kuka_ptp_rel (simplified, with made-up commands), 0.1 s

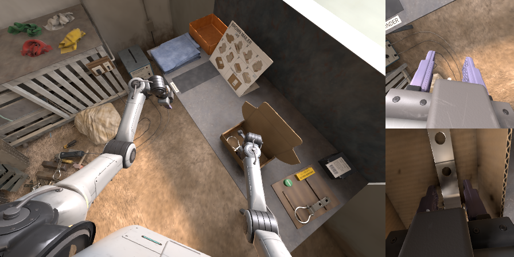R joints 17 -1 -12 60 12 -81 127, 491 -207 828, -8 -9 -99, -79 61 0, 44. L joints 28 10 9 68 -68 -80 -16, 590 299 987, 20 -4 -98, -93 -32 -18, 48. Torso joints 623. Base. Camera 213 19 1730, 34 12 -93, 34 -94 0

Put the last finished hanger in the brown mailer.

R: PTP_REL {A1 -0.74, A2 0.87, A3 -0.89, A4 4.90, A5 0.94, A6 -4.09, A7 -0.36}
